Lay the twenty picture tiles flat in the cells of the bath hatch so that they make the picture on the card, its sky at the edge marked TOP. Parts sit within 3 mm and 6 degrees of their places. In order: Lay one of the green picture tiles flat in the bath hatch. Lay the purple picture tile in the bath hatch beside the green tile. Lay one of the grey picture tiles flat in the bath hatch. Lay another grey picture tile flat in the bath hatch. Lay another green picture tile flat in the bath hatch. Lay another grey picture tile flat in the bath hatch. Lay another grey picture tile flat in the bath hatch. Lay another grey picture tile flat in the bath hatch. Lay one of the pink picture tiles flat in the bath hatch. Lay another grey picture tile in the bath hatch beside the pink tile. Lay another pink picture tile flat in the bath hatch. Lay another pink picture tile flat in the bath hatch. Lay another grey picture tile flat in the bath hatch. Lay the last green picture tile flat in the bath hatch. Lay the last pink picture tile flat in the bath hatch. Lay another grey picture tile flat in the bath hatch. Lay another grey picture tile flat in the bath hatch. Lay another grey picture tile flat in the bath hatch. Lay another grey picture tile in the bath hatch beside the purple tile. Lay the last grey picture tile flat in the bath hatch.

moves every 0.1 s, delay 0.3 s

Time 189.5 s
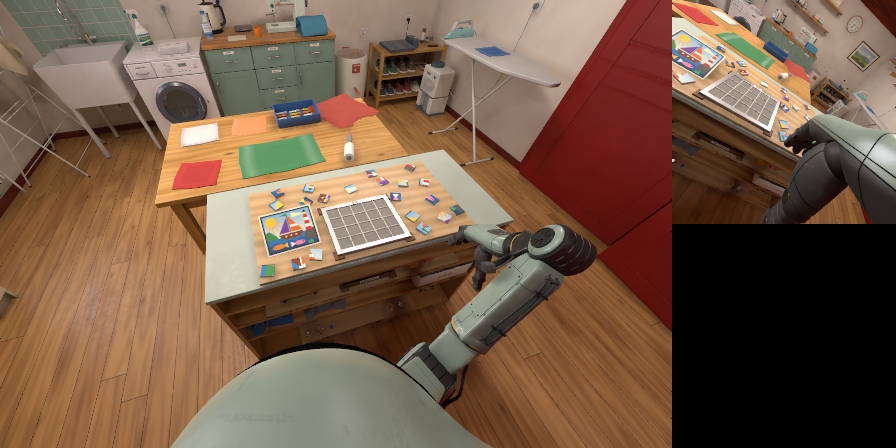C550 R590648342500600500488500599115t519487648i527625649m505626650r484626645e548649276 E493550

hold
Rm500498500
Ri497500500m500477498r500488501
Ri495500500m501448482r500451492
Ri493500499m502436455r502430465
Rm502455450r503441438
Rm502481465r503473446
Rr501495471
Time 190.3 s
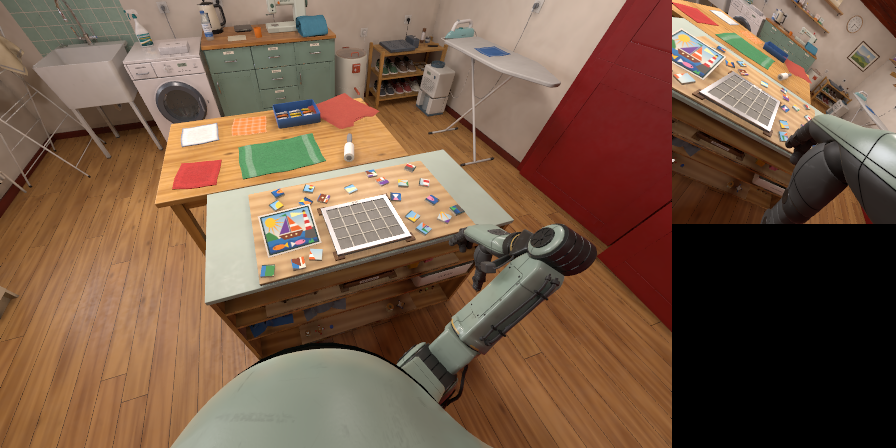C550 R590648342500600500488500599098t519487648i523624649m506584639r483591643e548649276 E493550

Rm500498492r500500491
Ri500501500m500500494
R498500501t500503501i500497500m500500496r500500499
R495500503t500507501i500493500
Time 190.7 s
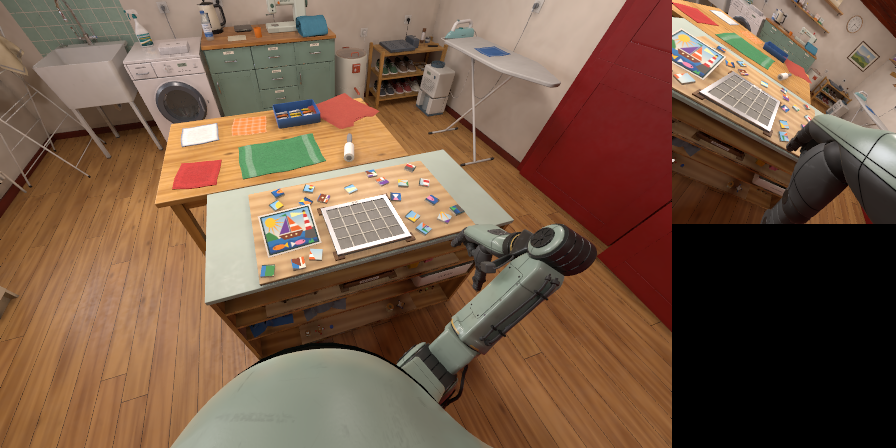C550 R590648342500600500488500599081t520487647i520621650m508553595r486548581e548649276 E493550

R485500508500498500500t500510501i500491500
R473500515500497500500t500511500i500491500
R464500519500497500500t500510500i500490500
R459499521500496500500t500510500i500490498
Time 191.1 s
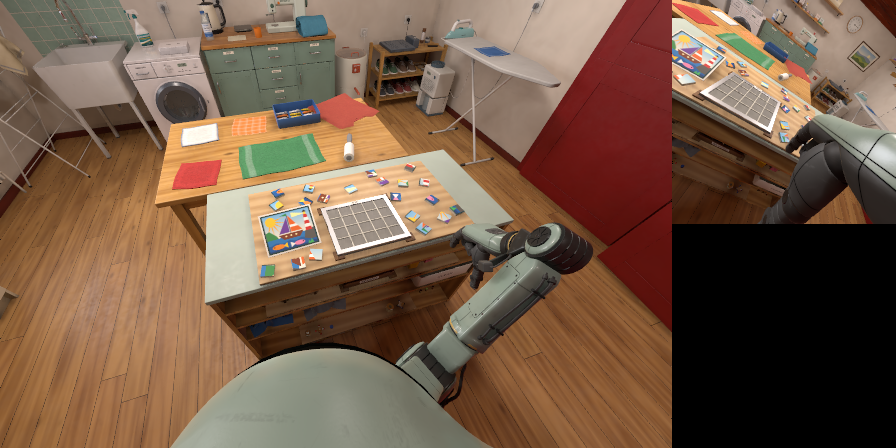C550 R588648343500600500488500599072t520492649i520615650m508553590r486548580e548649276 E493550

R455499522500496500500t500510500i500489492
R454500521500496500500t500510495i501490486
R453500520500495500500t501511488i502491483
R453500519500495501500t501510484i501497492
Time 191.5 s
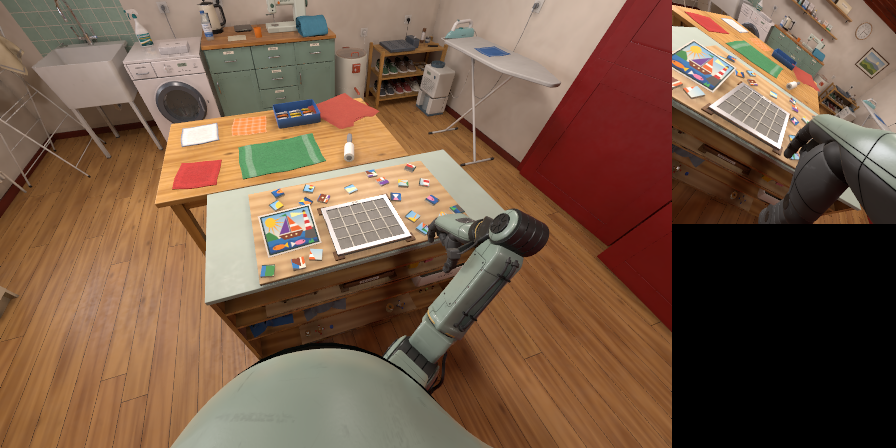C550 R572648352500600500482500598053t520505649i520601649m508553590r486548580e541651280 E493550

R452500518500496501500t501505489i501497495
R451500516501496500500t501505491
R451500515501496500500t500503499i500497499
R451500514500496501500t500508499i501493498m500500497r500501497
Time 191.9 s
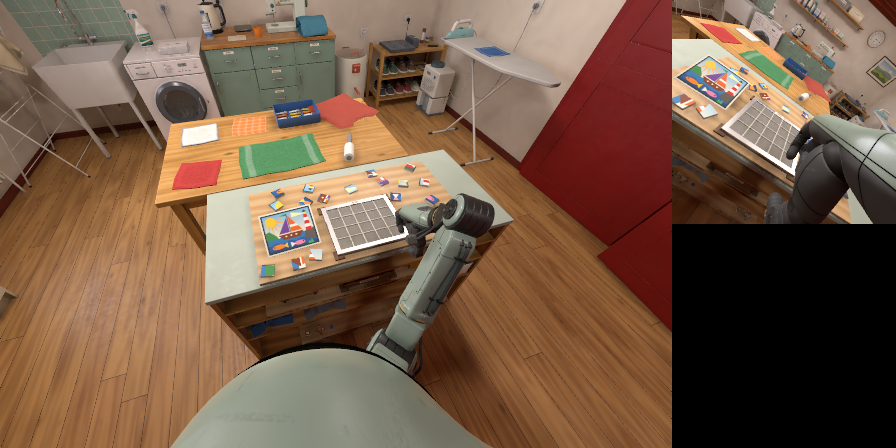C550 R551648361500600499475501597033t521520635i522591633m508553590r486548580e532653285 E493550

R451500512500495501500t500501498i500500499m500500501r500501500
R451500511501495501500m500500501r500500501
R453500509501496501500
R458500507500497500500
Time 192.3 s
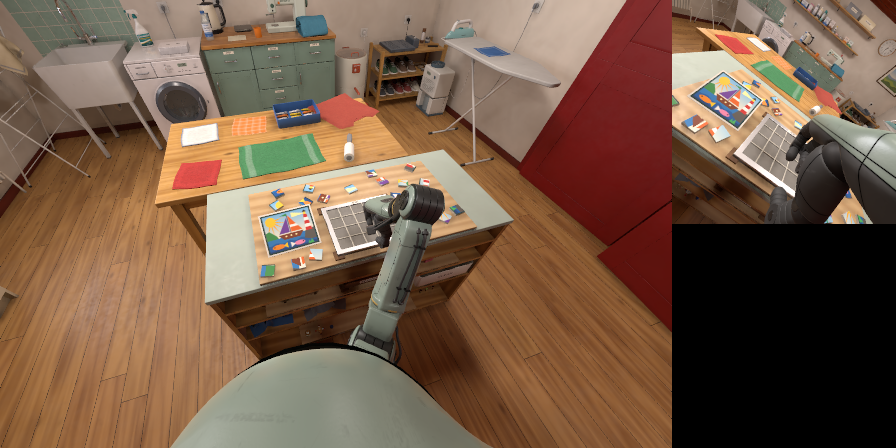C550 R529648368501600499469501595024t521526631i522585630m508553588r486549578e522654288 E493550

R469500505500497500500
R482499503
R493500501
hold
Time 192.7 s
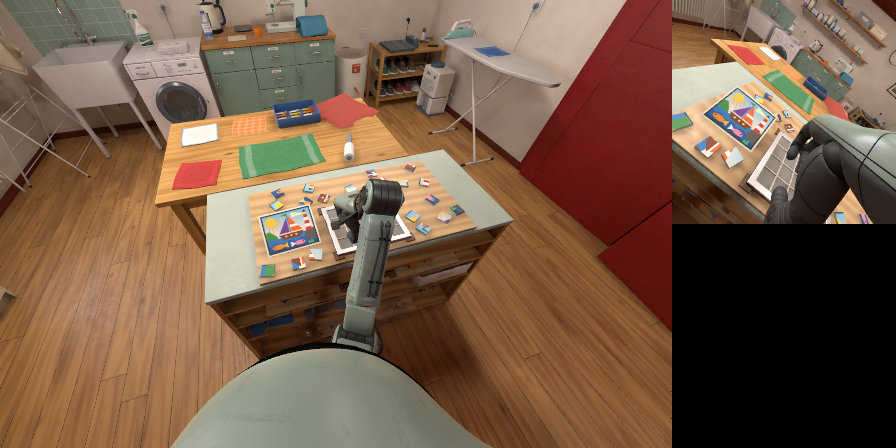C550 R510648372501600500464501593028t522524629i522589630m508552590r486548580e513655290 E493550

hold
hold
B500500498
B500500493
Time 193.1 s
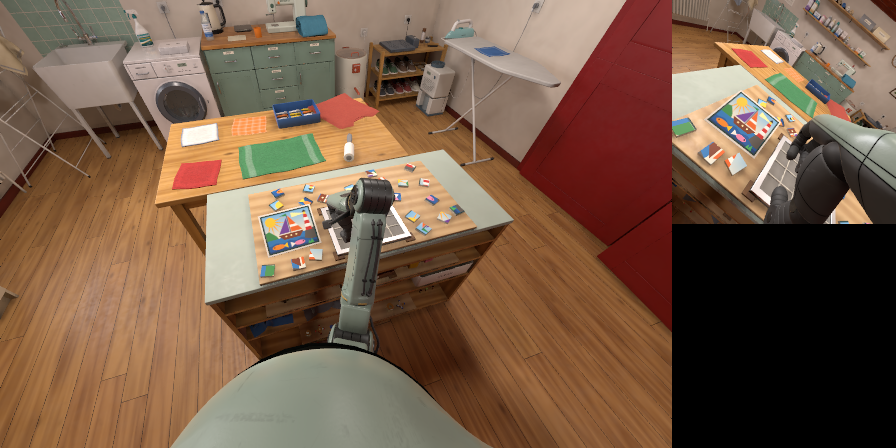C550 R507648372500600500463500593028t522524629i522589630m508552590r486548580e511655290 E493550

B501500486
B502500479
B502500473
B502500467
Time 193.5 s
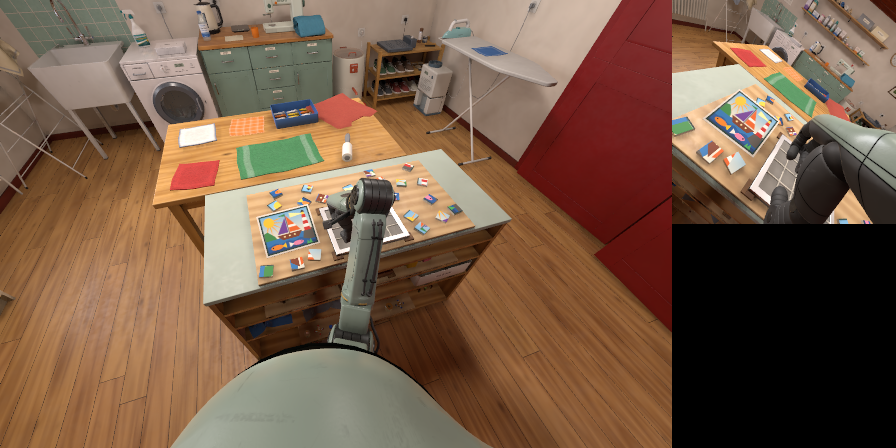C550 R507648372500600500463500593028t522524629i522589630m508552590r486548580e511655290 E493550

B503500462
R501499499 B503500456
B503500451
B503500447
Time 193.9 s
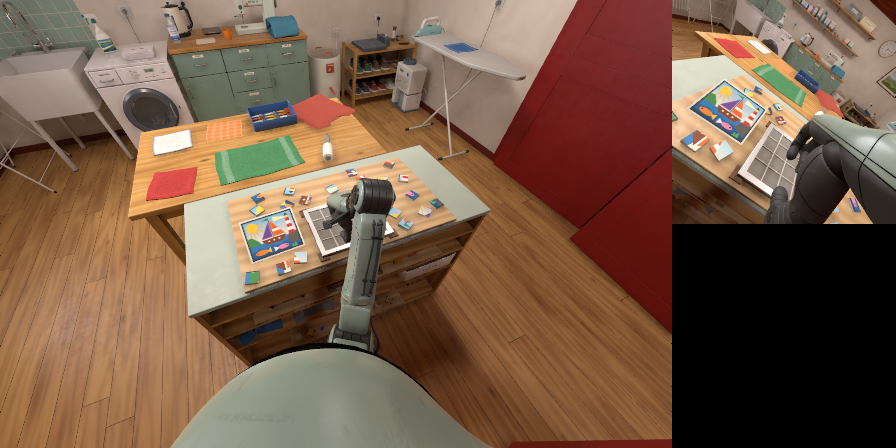C550 R507648372500600500463500593028t522524629i522589630m508552590r486548580e510655290 E493550

B504500443
R501500500 B504500439
B505500436
B505500435
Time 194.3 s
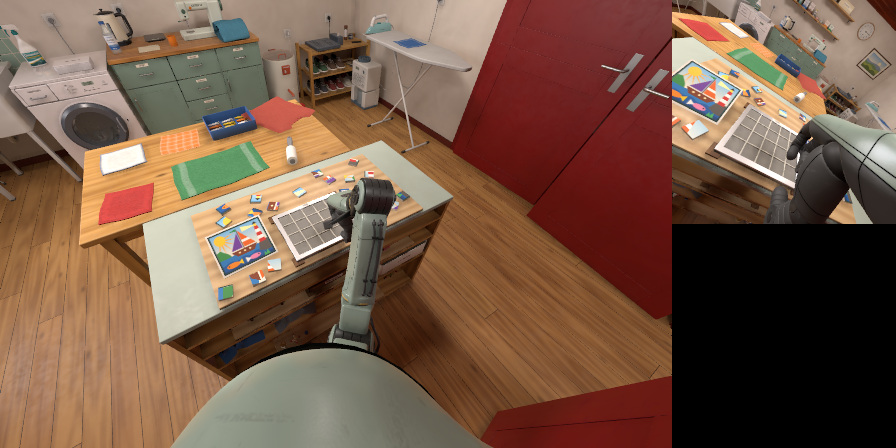C550 R507648372500600500463500593028t522524629i522589630m508552590r486548580e510655290 E493550

B505500434
B504500433
B504500432
B505500433
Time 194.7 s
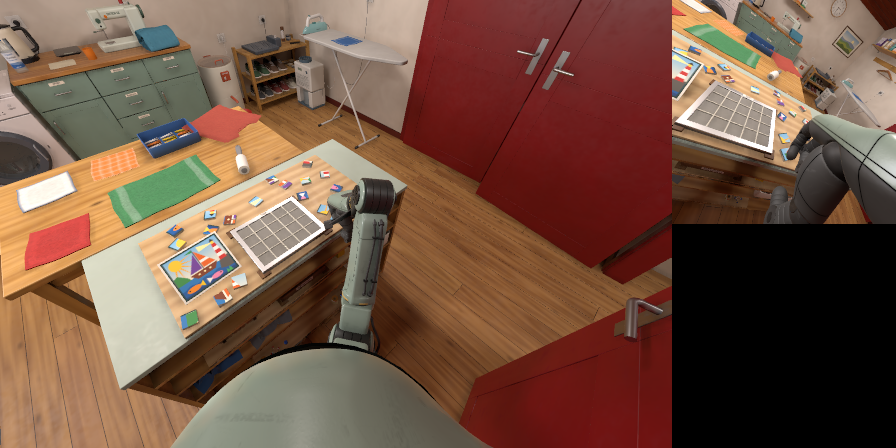C550 R507648372500600500463500593028t522524629i522589630m508552590r486548580e510655290 E493550

B505500435
B504500437
B504500439
B504500443
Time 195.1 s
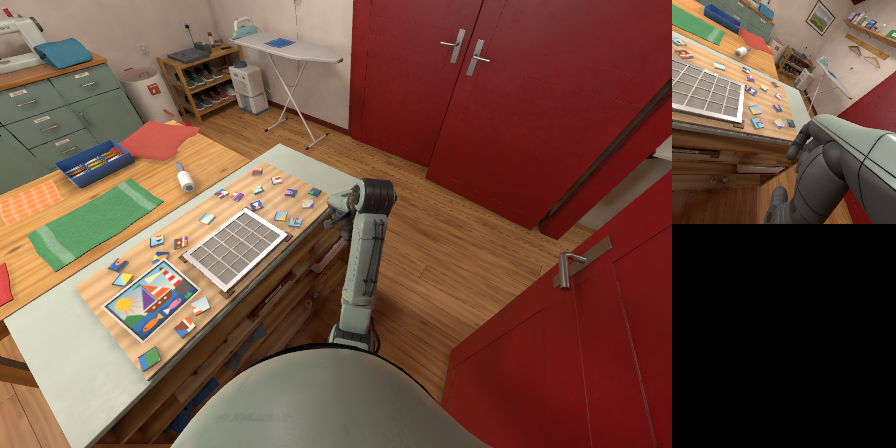C550 R507648372500600500463500593028t522524629i522589630m508552590r486548580e510655290 E493550

B504500447
B504500451
R499500500 B503500456
R499500500 B502500461
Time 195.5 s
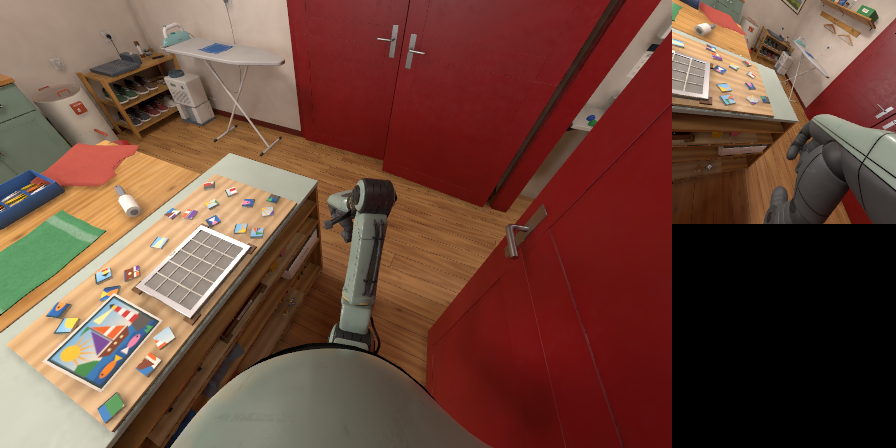C550 R507648372500600500463500593028t522524629i522589630m508552590r486548580e510655290 E493550

B502500467
B502500473
B502500480
R499500500 B501500486
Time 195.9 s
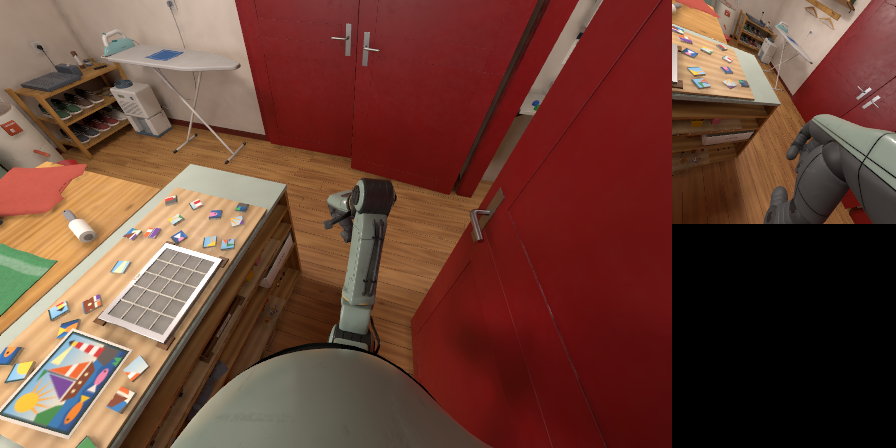C550 R507648372500600500463500593028t522524629i522589630m508552590r486548580e510655290 E493550

R498500500 B501500493
B502500500
B509500508
B518500516
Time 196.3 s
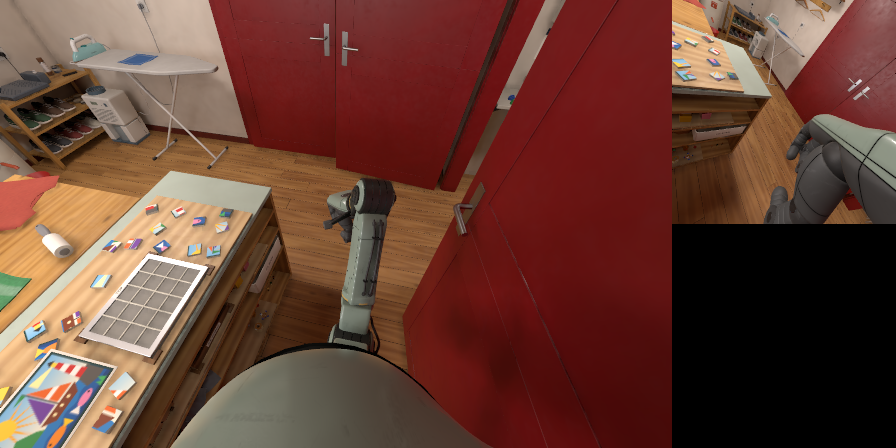C550 R507648372500600500463500593028t522524629i522589630m508552590r486548580e511655290 E493550

B527501524
B536501531
B543501536
R499500501 B549502542
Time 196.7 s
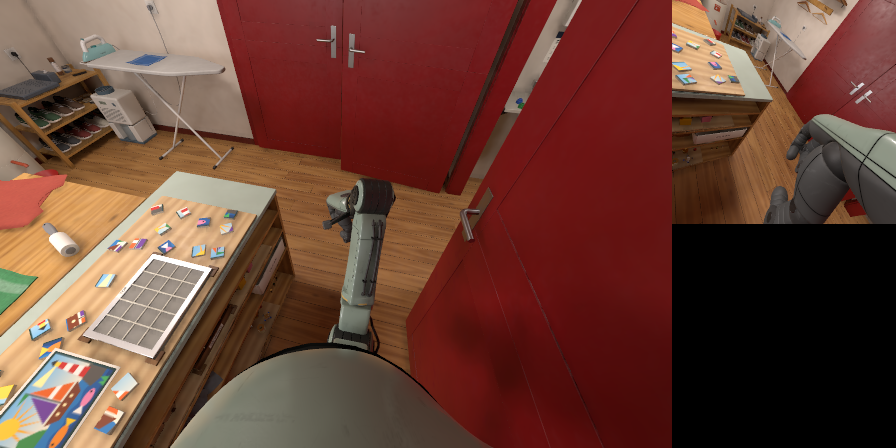C550 R506648372500600500463500593028t522524629i522589630m508552590r486548580e512655289 E493550

B554502548
B557502550
B558503552
R499500500 B559503553
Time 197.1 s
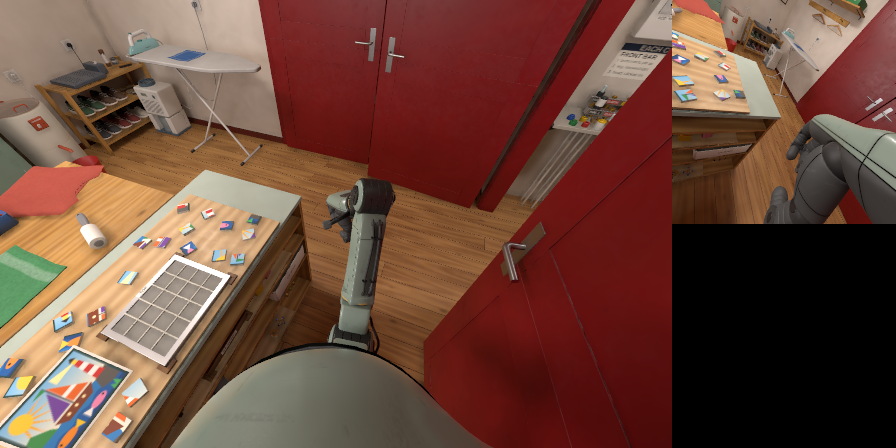C550 R506648372500600500463500593028t522524629i522589630m508552590r486548580e512655287 E493550

B558503550
B555503547
B550502544
B545502538
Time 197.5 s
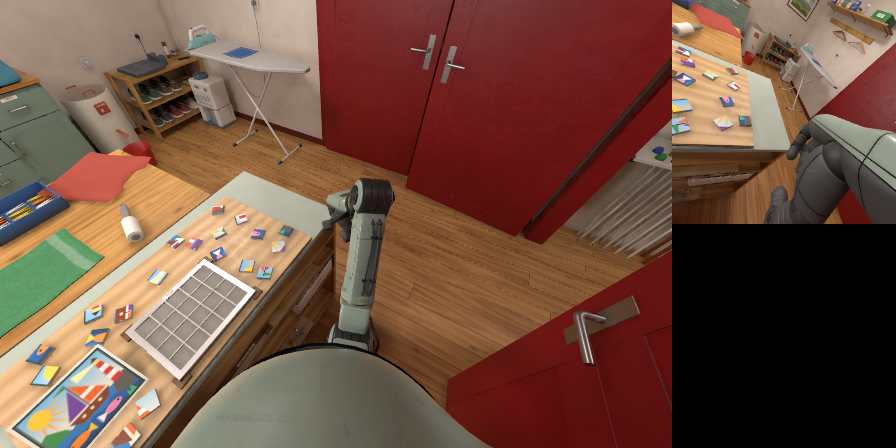C550 R506648372500600500463500593028t522524629i522589630m508552590r486548580e513655287 E493550

B538502533
B530501526
B521501517
R502499498 B512501511
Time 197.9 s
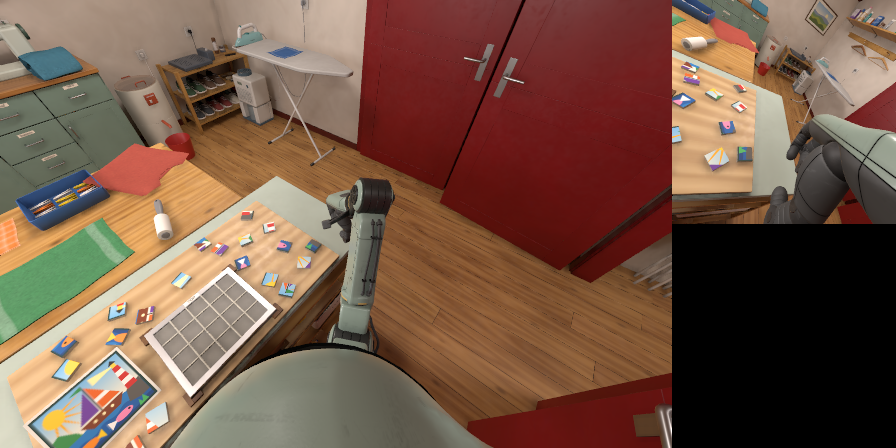C550 R506648372500600500463500593028t522524629i522589630m508552590r486548580e512655287 E493550

hold
hold
hold
hold
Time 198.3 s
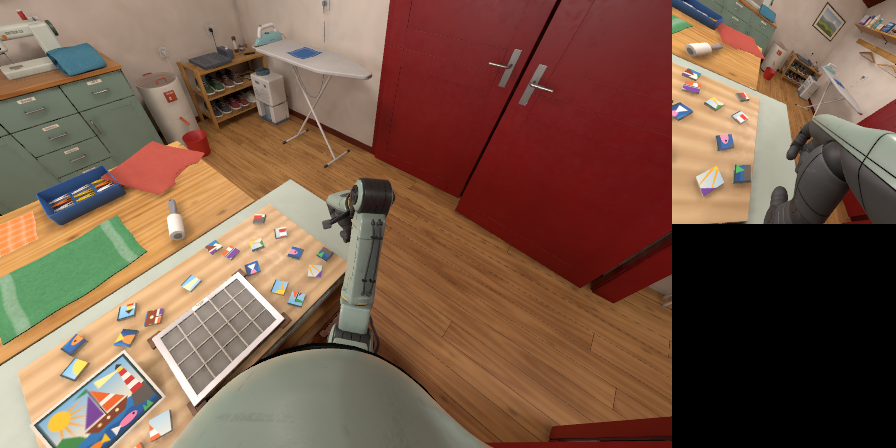C550 R507648372500600500463501593028t522524629i522589630m508552590r486548580e511655289 E493550

hold
hold
hold
hold
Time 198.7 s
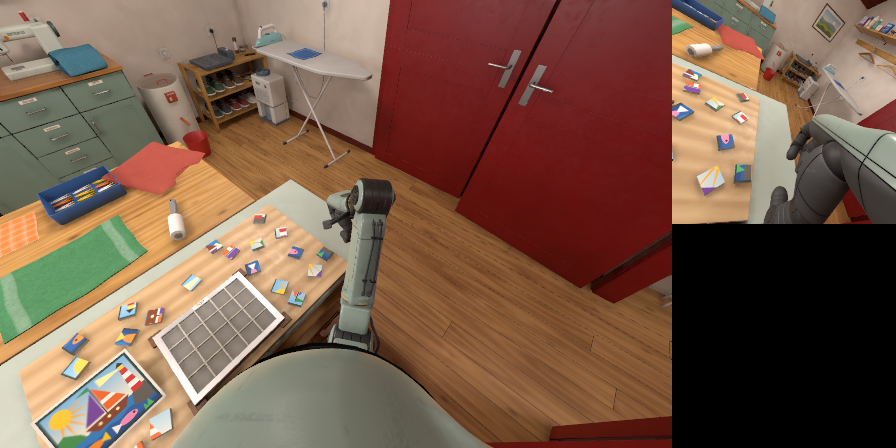C550 R507648372500600500463500593028t522524629i522589630m508552590r486548580e511655290 E493550

hold
hold
E505501
E524503
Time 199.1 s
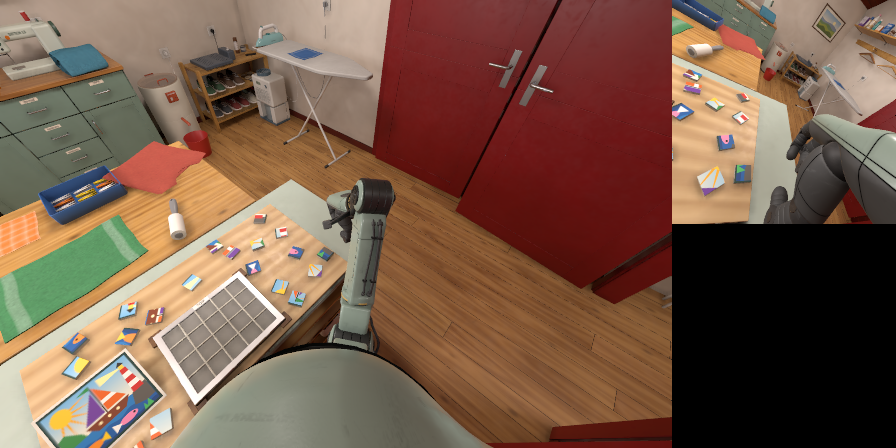C550 R507648372500600500463500593028t522524629i522589630m508552590r486548580e511655290 E493550

E555506
E589510
E616513
E631514
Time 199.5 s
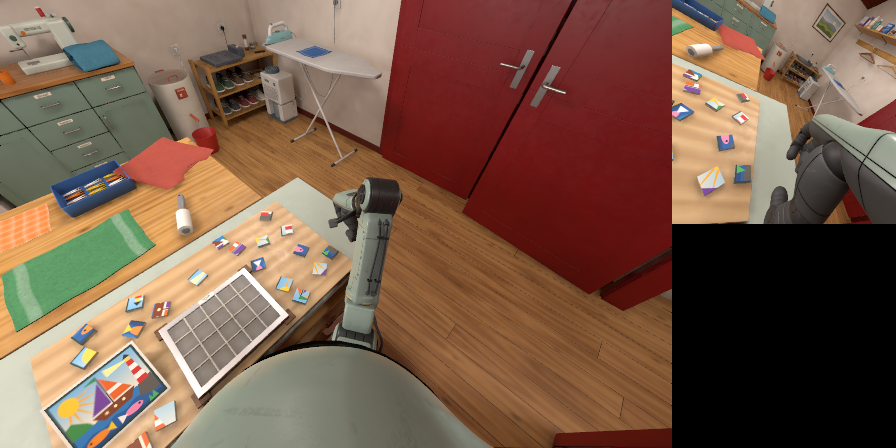C550 R514648372500600500468500595028t522524629i522589630m508552590r486548580e514655290 E496550

E631514
E616512
E587510
E551506
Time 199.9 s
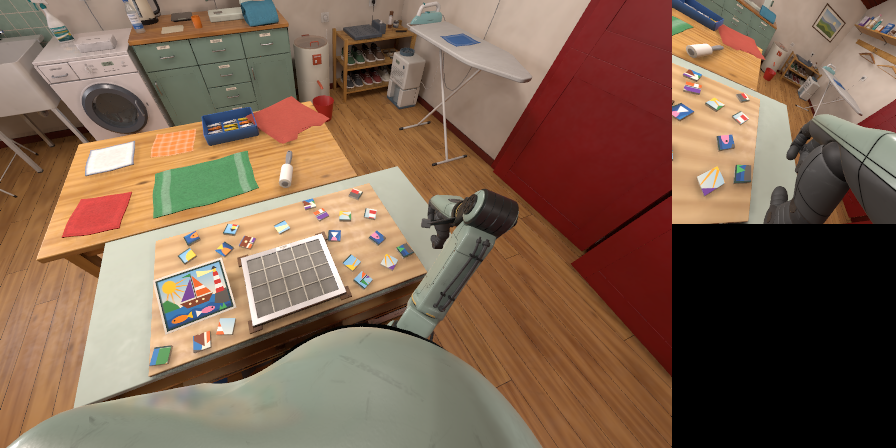C553 R580647350500600500517500599028t522524629i522589630m508552590r486548580e541654278 E524553

hold
hold
hold
hold
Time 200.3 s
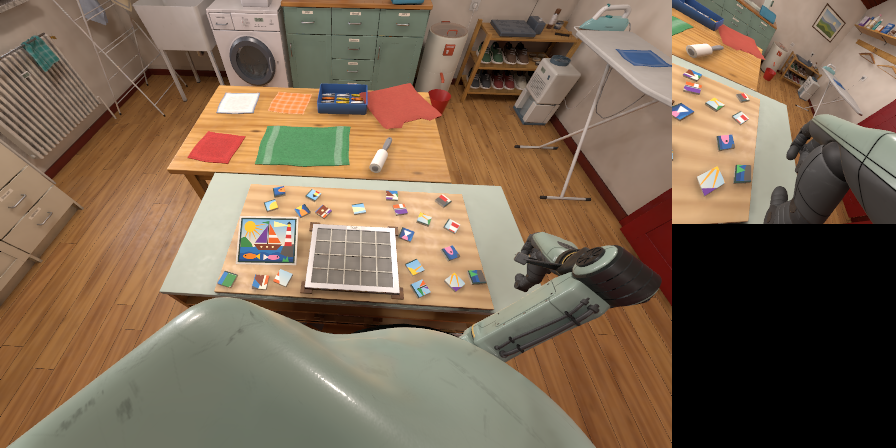C556 R618646315500600500551500586028t522524629i522589630m508552590r486548580e555653262 E545555

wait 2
R500505501500502501500
R500511503501506502500
R500518507503513503500
R500525510505520505500
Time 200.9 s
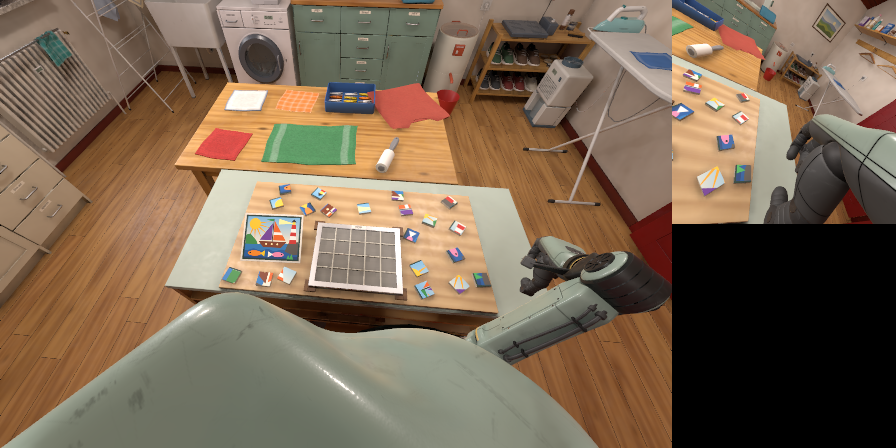C556 R619646313500600500552500585028t522524629i522589630m508552590r486548580e556653261 E546555

R500533512506526506500
R500538513507528506500
R499540514509529505500
R499542514509530504500
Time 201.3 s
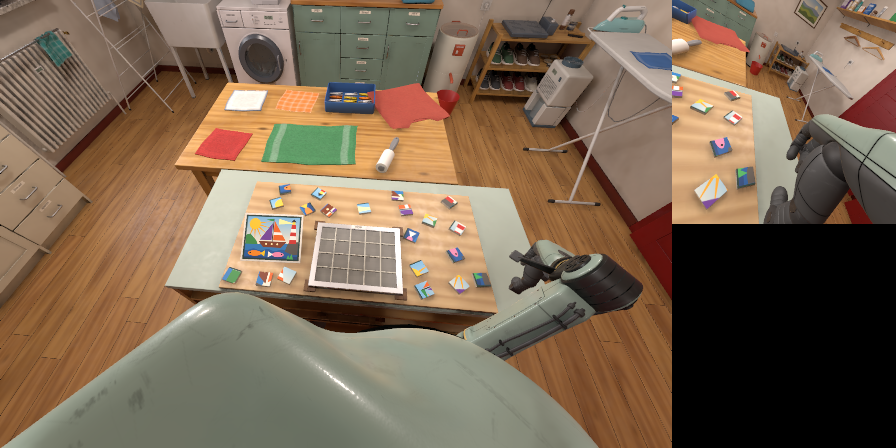C556 R619654316495600504568500574028t522524629i522589630m508553590r486548580e550656260 E546555

R499541514509529503500
R499539514510528502500
R499535511508523500500
R499529508506516499500
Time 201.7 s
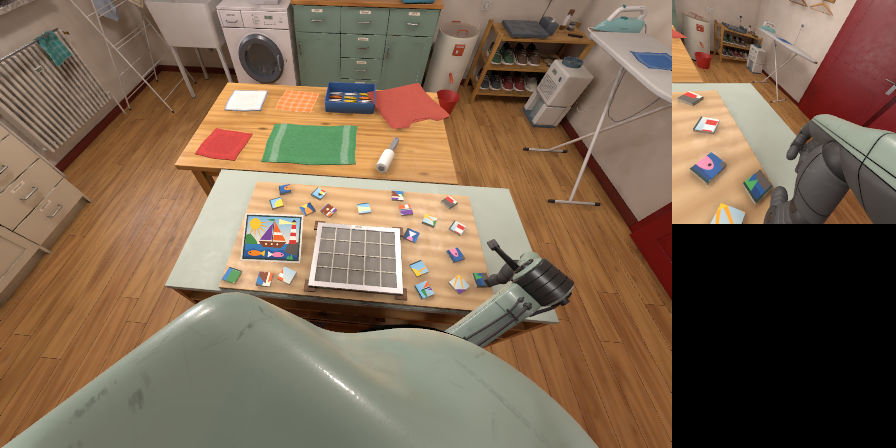C556 R619671323491598520593501538028t522524629i522589630m508553590r486548580e536661256 E546555

R499521504504509500500
R500514501501504500500
R500507500
hold
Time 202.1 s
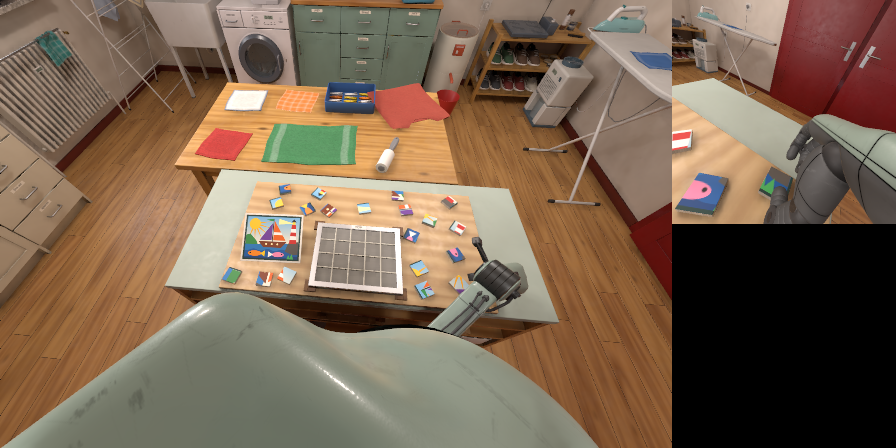C556 R619686329498594533600500505028t522524629i522589630m508553590r486548580e527663253 E546555

hold
R500504500
R500509501
R500510501
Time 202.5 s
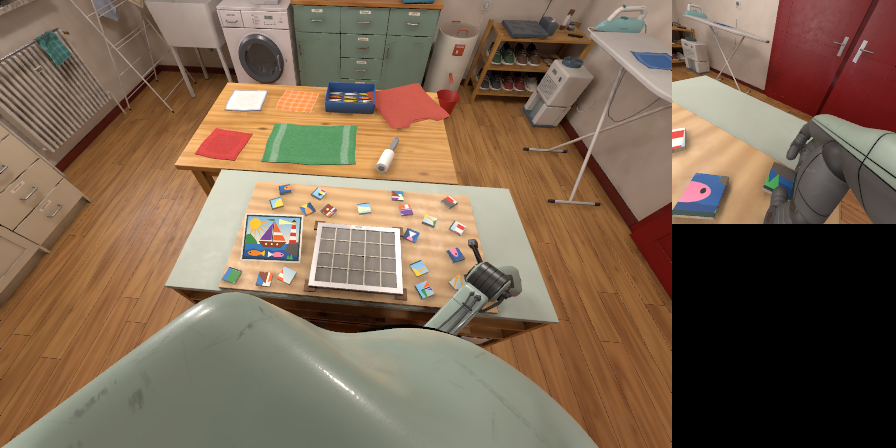C556 R619690329499594534600500501028t522524629i522589630m508553590r486548580e526663252 E546555

R500508500t500502500i500499501
R501505500501500500500t501505500i501495501
Rt501508500i501492500
Rt500504500i500495500
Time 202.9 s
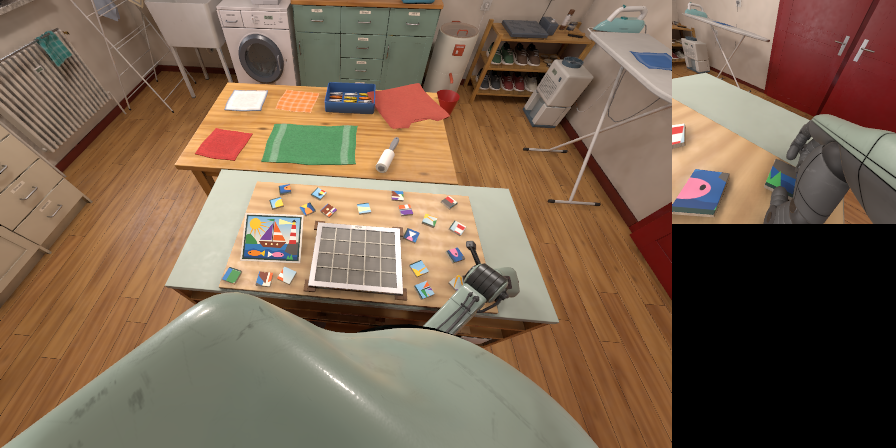C556 R619693329499594534600500501028t522524629i522589630m508553590r486548580e526664252 E546555

Rt500500499i500498499
R500501500t500504498i501494497m500500497r500500497
Rt501508497i502491496m500499496r500500496
Rt501510497i502490496
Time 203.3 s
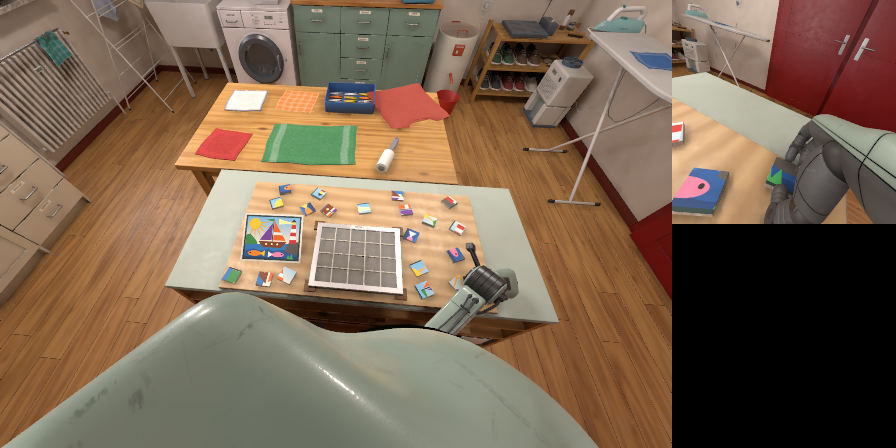C556 R619694329499594535600500501023t522527629i522586631m508553590r486548580e525664252 E546555

Rt501510497m500500496r500500496
R500499500i501489496m500500496
R500496500m500500496r500500497
R499491500m500500496r500501497
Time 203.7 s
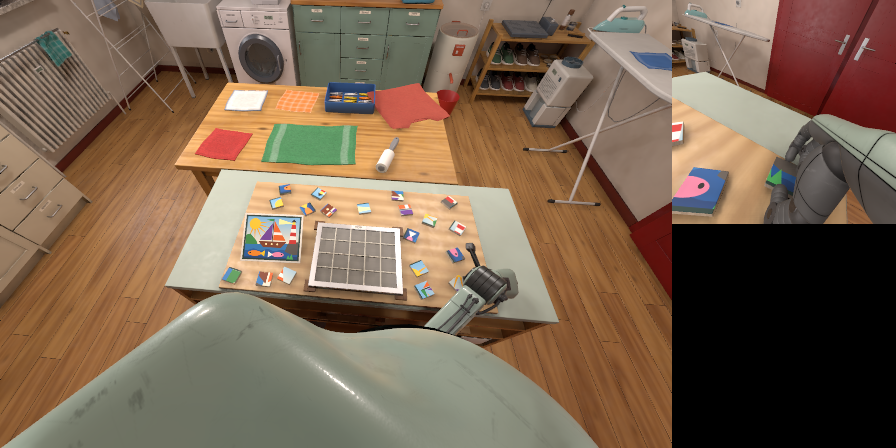C556 R619694329499594534600500501023t523526629i523585631m508552586r487548576e525664251 E546555

R496485501500498500500
R491481501500494500500m500500496r500501497
R480482501500487500500
R468485501500480500500m500501497r500501497
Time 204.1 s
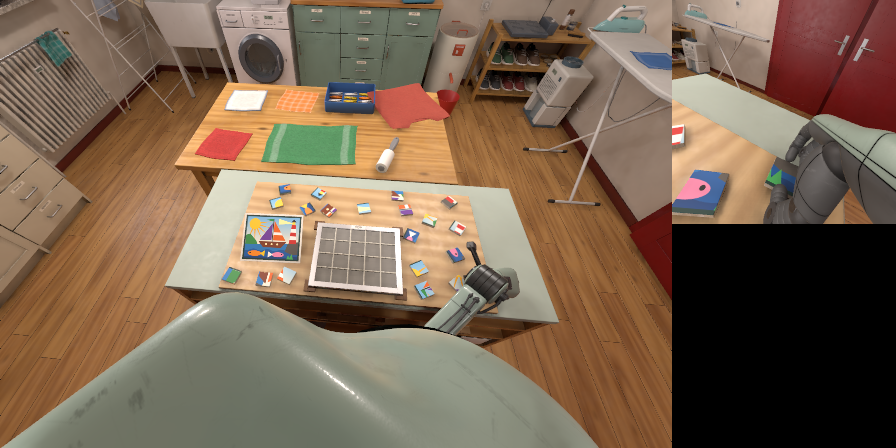C556 R619692329499594534600500501023t523526629i522585631m508552580r486549572e525664252 E546555

R459491502500475500500
R455497502500472500500
R453500502500471501500t500510497m500501499r500501499
R452500502500471501500
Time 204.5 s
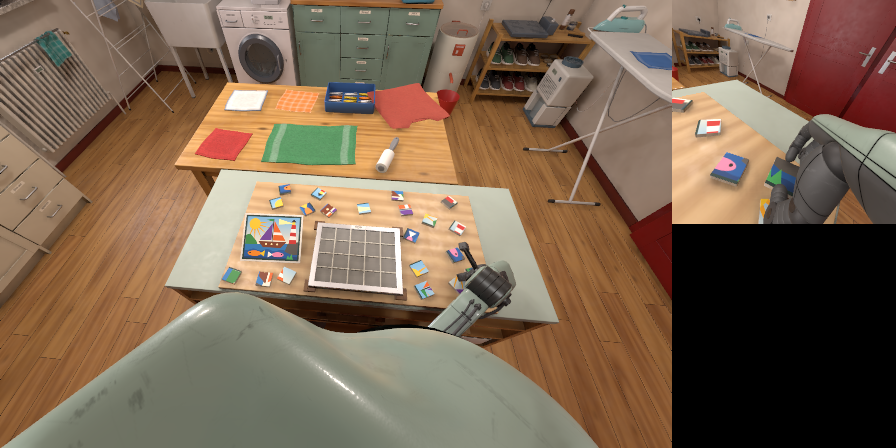C556 R608684330492594533597500524024t523526629i522585631m508553577r486550569e523664249 E546555

R451500501500471501500
R450501500501471501500
R450500500501471501500
R449500499500471502500
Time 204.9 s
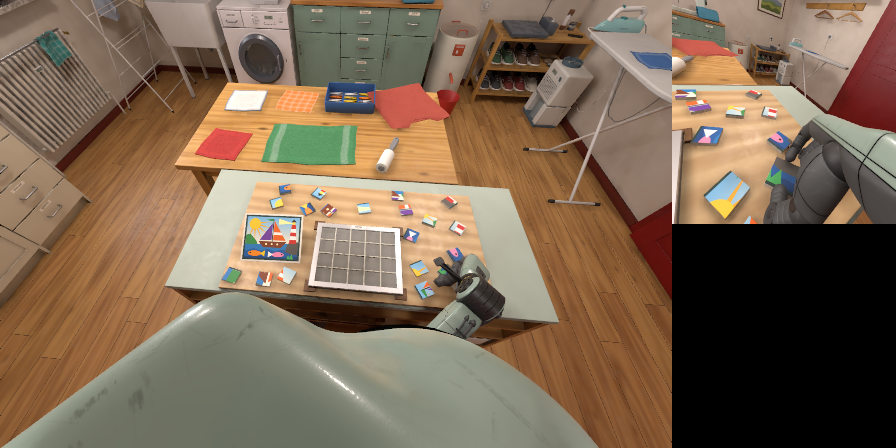C556 R586684331479594526578500563024t523526629i522585631m508554576r486551567e516665244 E546555

R449501499500472502500
R450502498500472501500
R456504496500475501500
R465506496500481501500
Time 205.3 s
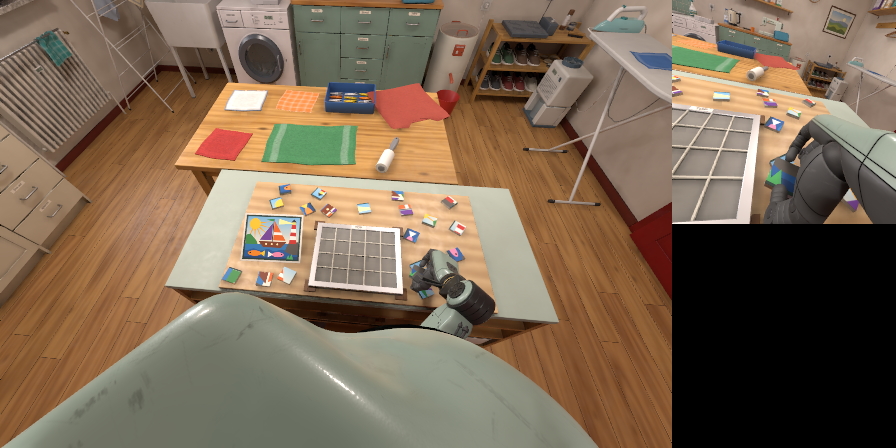C556 R563684330470594515544500590024t523526629i522585631m508554575r486551567e512665241 E546555

R478506498500488502500
R491505499
R498503500
hold
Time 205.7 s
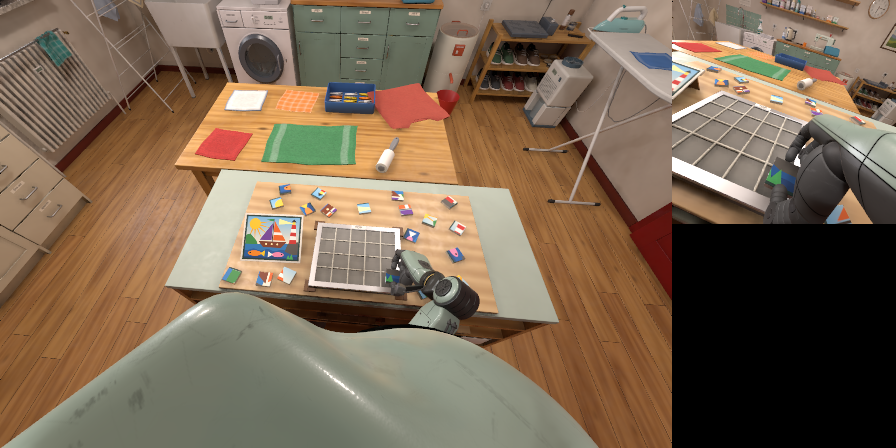C556 R546686328467594504512500599024t523526629i522585631m508554575r486551567e510665238 E546555

hold
R500505500499498500500
R501509500
R501509501500499500500t499511496
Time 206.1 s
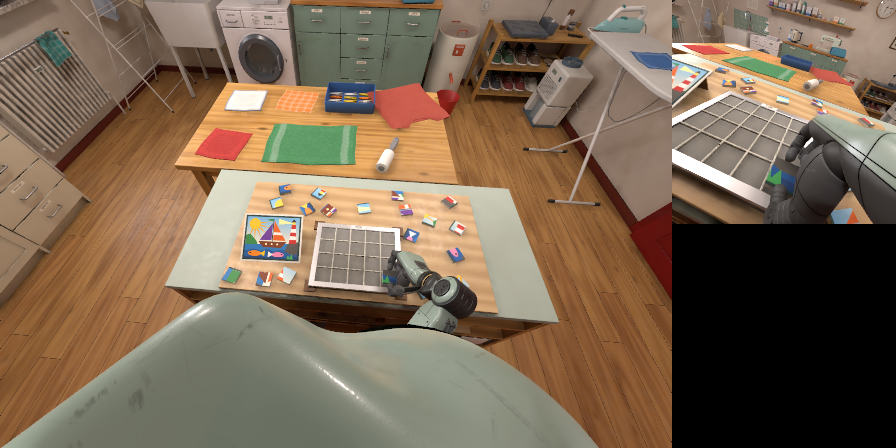C556 R545687328465594504510500599024t523526629i522585631m508554575r486551567e510665238 E546555

R500508500t499508497i501492497
R500505500t500503499i501497499
R500502500t501500500i500501500
R500501500t501499500
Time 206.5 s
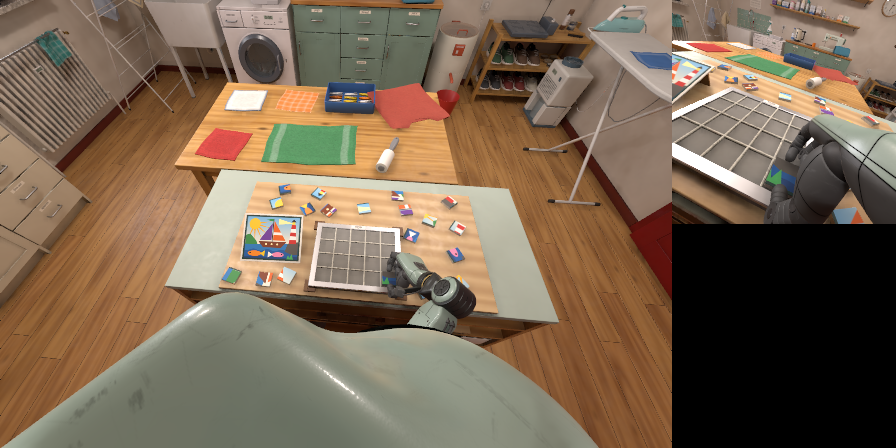C556 R545690328465594502508500600024t522526629i522585631m508554575r486551567e510665238 E546555

Rt500498500
Rt499497500i499503500m500499503r500499502
Rm500499507r500499506
Rm500500507r500499507
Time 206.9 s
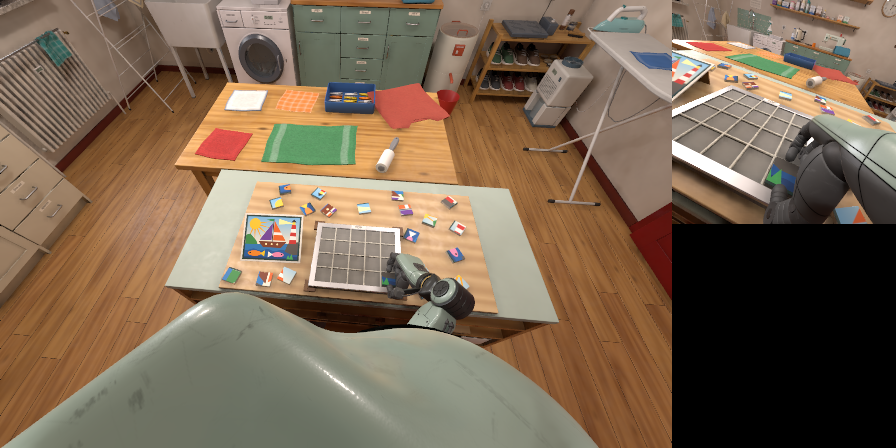C556 R545691328465594502508500600025t523526629i522586631m508554575r486551567e510665238 E546555

R500497500m500500507r500499507
R501495501m500500507r500499506
R508492503500504500500m500499506r500499505
R516490507500509500500r500499503
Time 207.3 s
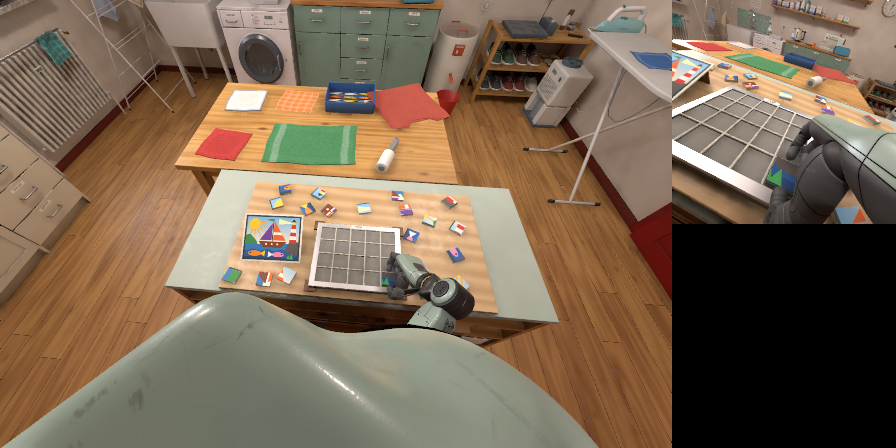C556 R545691328465594502508500600029t522523629i522589631m508553582r486550574e510665238 E546555

R528490512500516500500
R539492516500522500500
R544495517500525499500
R546498518500526499500
